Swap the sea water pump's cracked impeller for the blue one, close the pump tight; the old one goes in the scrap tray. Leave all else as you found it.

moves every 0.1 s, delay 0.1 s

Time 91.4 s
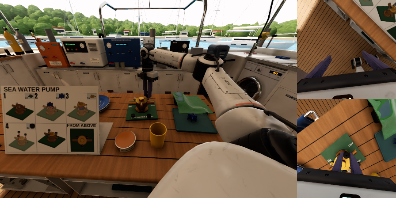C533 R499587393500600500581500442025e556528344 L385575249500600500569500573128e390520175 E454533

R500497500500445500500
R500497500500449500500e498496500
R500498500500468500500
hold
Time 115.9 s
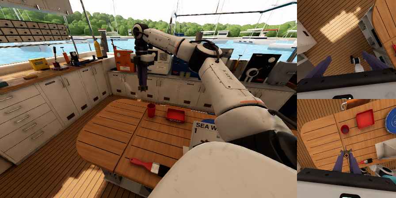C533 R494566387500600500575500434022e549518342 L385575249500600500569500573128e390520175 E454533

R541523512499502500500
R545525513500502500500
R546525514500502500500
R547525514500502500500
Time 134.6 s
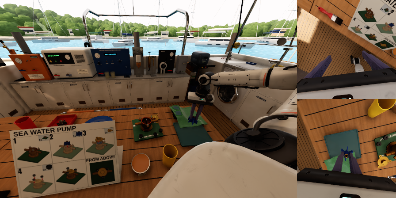C532 R572613369500600500403500526023e611524308 L385575249500600500569500573128e390519175 E454533

R449496508500501500500
R446500508
R446500507
R446500508500501500500
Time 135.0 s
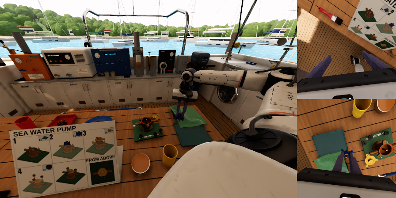C533 R549610372500600500404500527023e605533319 L385575249500600500569500573128e390519175 E454533

R445500508
R445501508
R446501508501501500500
R446500507e454523522
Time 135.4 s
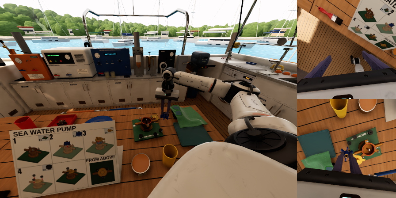C533 R522611375501600499404501528023e584553335 L385575249500600500569500573128e390519175 E454533

R447500507
R453502507
R462506505
R477510503
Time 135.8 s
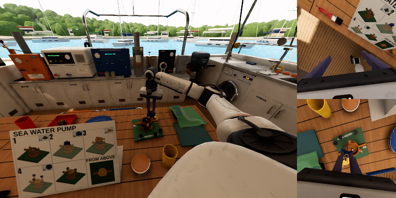C533 R503611378501600499404501528023e569558341 L385575249500600500569500573128e390519175 E454533

R489512502
R496509501500501501500
R499506500
hold
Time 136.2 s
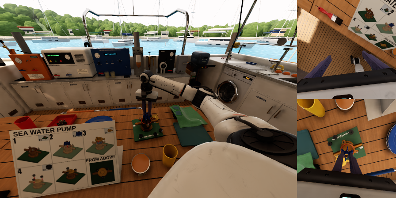C533 R498615379500600500404500529023e562560342 L385575249500600500569500573128e390519175 E454533

hold
hold
hold
R497503499500499500500
R495507498501498500500
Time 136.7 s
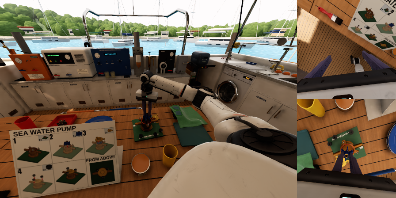C533 R498616378500600500404500529023e563561342 L385575249500600500569500573128e390519175 E454533

R496507499
R498505500
R500505500
R500506500
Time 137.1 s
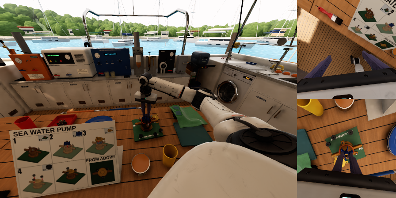C533 R497619378500600500404500528023e562561342 L385575249500600500569500573128e390519175 E454533

R501507500
R500507500
R500504500
hold
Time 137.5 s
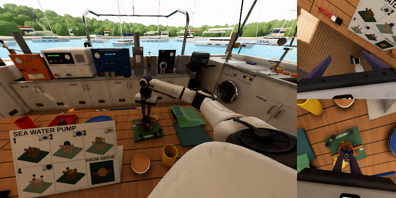C533 R497622378500600500404500528023e562562341 L385575249500600500569500573128e390519175 E454533

R500500500
hold
R500501500
R500504500
R500508500
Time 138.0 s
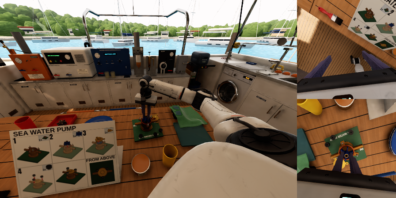C533 R497622378500600500404500528023e562563341 L385575249500600500569500573128e390519175 E454533

R500510500
R500511500
R500509500
R500507500
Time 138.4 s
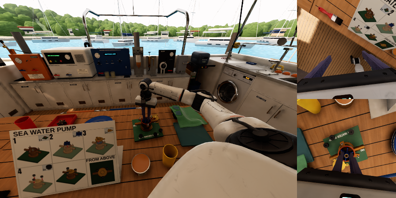C533 R497627378500600500404500528023e562564341 L385575249500600500569500573128e390519175 E454533

R500505500
R500504500
hold
hold
R500503500500500500514
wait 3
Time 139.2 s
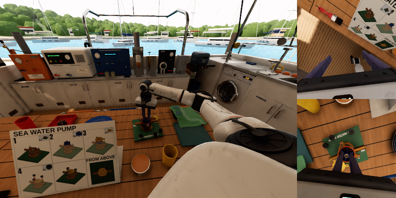C532 R497628378500600500404500528023e562565341 L385575249500600500569500573128e390519175 E454533

hold
hold
hold
hold
R500500500
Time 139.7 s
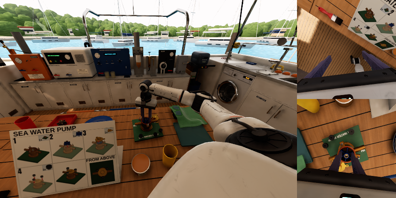C533 R497629378500600500404500528036e562565341 L385575249500600500569500573128e390519175 E454533

R500493500
R500485500500499500500
R501477502500494500500
R504474506500488500510
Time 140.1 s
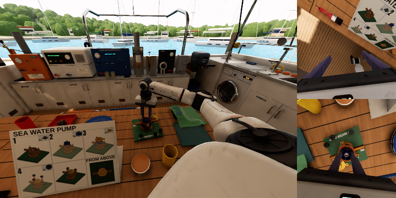C533 R497623378500600500403500524037e562563341 L385575249500600500569500573128e390519175 E454533

R510481516500484500500
R517491527500480500500
R523498535500476500500
R525502539500473500500
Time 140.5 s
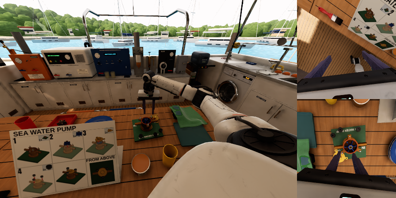C533 R503618387500600500400500499047e562560342 L385575249500600500569500573128e390519175 E454533

R522509534500474500500
R516518526501477500500
R509527515501481500500
R504530506501485499500
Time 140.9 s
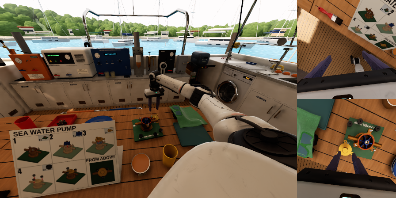C533 R511623400500600499407499463047e560559343 L385575249500600500569500573128e390519175 E454533

R501525502501492499500
R500517501
R500510500
R500505500
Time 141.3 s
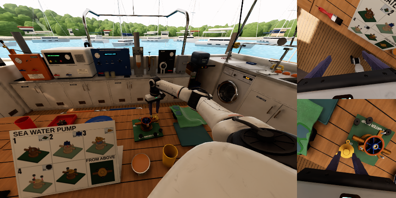C533 R512633401501600500412500453047e558562342 L385575249500600500569500573128e390519175 E454533

hold
hold
hold
R500505500
R500511500500499501500
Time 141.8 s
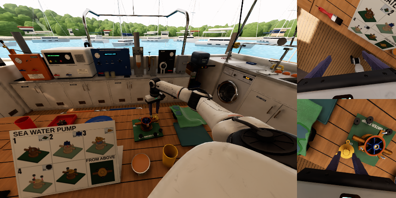C533 R512634401500600500411500454047e558562342 L385575249500600500569500573128e390519175 E454533

R500517500
R500519501500500500500
R500517500
R499513500
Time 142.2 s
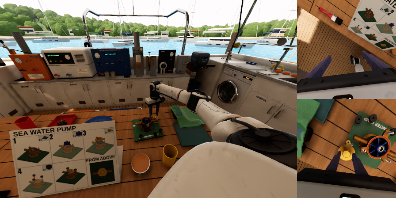C533 R512640401500600500412500453047e557565342 L385575249500600500569500573128e390519175 E454533

R500507500
hold
hold
R500499500500500500460
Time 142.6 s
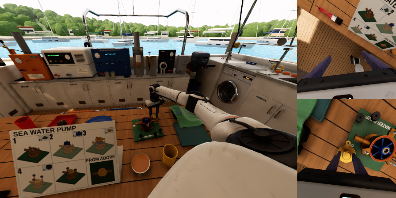C533 R512644401500600500412500453047e556566341 L385575249500600500569500573128e390519175 E454533

R500500500500500500460
R500500500500500500460
hold
R500500500500500500464
hold
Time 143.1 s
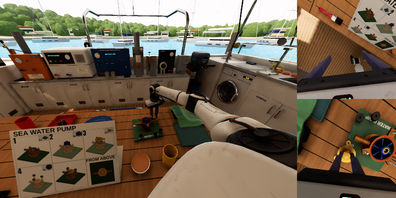C533 R512644401500600500412500453034e556566341 L385575249500600500569500573128e390519175 E454533

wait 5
R500497500
R500494500
R500486501
R500478500
R500468500
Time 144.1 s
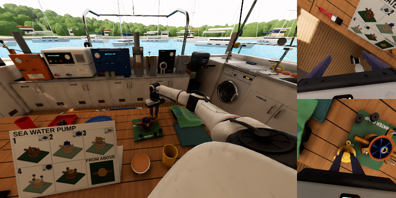C533 R512640401500600500412500453034e557564342 L385575249500600500569500573128e390519175 E454533

R500461499
R499458498
R497461495500501500500
R491471486500505500500
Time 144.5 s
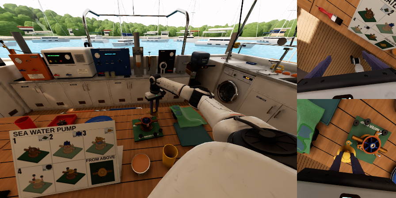C533 R511625401500600500412500453034e559559343 L385575249500600500569500573128e390519175 E454533

R485483476499508500500
R480493468499510500500
R478498465499511500500
R479501466499511500500
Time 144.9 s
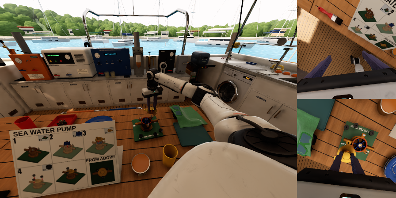C533 R506617391500600500407500463034e562558342 L385575249500600500569500573128e390519175 E454533

R481503471499509500500
R487507480499505500500
R494509489
R498508496
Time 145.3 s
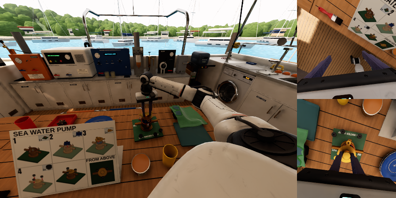C533 R498618379500600500403500475034e562560342 L385575249500600500569500573128e390519175 E454533

R499505499
hold
hold
hold
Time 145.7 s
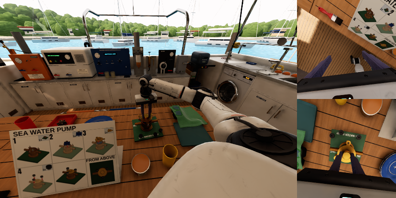C533 R497621378500600499403500475034e562561342 L385575249500600500569500573128e390519175 E454533

hold
hold
R501499501
hold
R501499500
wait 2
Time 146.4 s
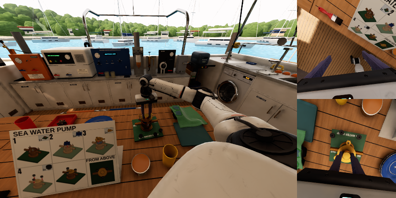C533 R498621378500600500403500475034e563561342 L385575249500600500569500573128e390519175 E454533

R499500500501501500500
R498502501
R499503500
R500504500
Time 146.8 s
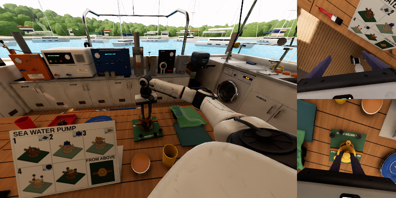C533 R497622378500600500403500476034e562561342 L385575249500600500569500573128e390519175 E454533

R500505500
R500505500
hold
hold
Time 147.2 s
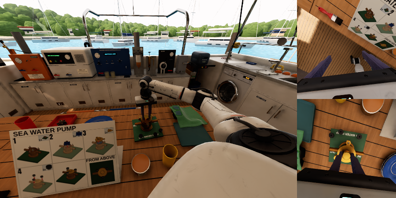C533 R497624378500600500403500476034e562562341 L385575249500600500569500573128e390519175 E454533

hold
R500503500
R500507500
R500507500
R500505500
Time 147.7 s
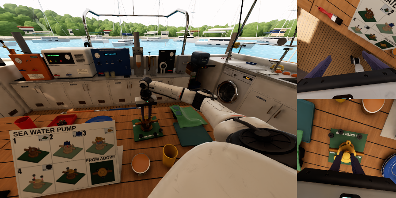C533 R497626378500600500403500476034e562563341 L385575249500600500569500573128e390519175 E454533

hold
hold
hold
R500501500500500500510
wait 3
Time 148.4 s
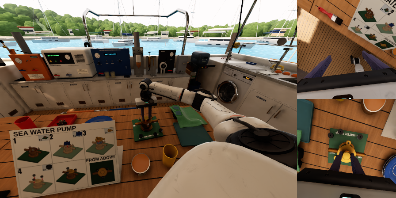C533 R497627379500600500403500476034e562563341 L385575249500600500569500573128e390519175 E454533

hold
hold
R500496500
R500489500
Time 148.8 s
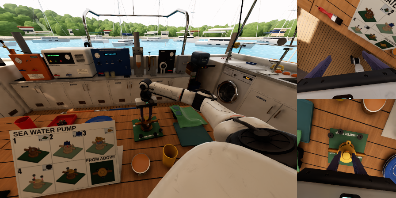C533 R497627378500600500403500476044e562563341 L385575249500600500569500573128e390519175 E454533

R501481498500494500500
R504476495500484500500
R510479488500474500492
R517488479500466500500
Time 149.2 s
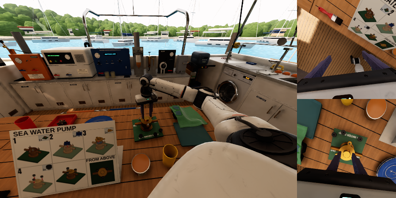C533 R498618377500600501408500460044e564560342 L385575249500600500569500573128e390519175 E454533

R523497471499460500500
R527502467499455500500
R525509469499455500500
R519520477499458499500
